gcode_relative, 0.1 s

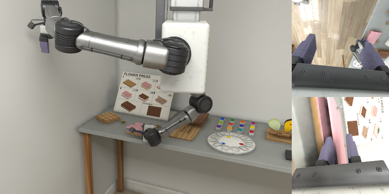R 208 -315 52, 39 -91 -15, -6 -19 98, 25. L 595 -18 560, 4 -6 -100, -27 -96 5, 94. Base. Camera -1 1304 774, 12 -95 -30, -99 -13 1

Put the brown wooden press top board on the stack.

T1 G91 G1 X0.0 Y0.0 Z0.0 A0.0 B0.0 C0.0 S29.1
